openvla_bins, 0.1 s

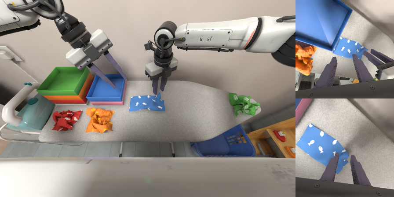R 56 -44 514, 0 57 82, 86 -42 30, 34. L -123 -75 410, 39 54 75, 75 -66 8, 46. Base. Head 0 55. Camera 1344, 0 -57 -82

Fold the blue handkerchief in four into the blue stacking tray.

128 129 130 128 126 125 78 126 126 125 124 127 115 98 128 128 128 128 128
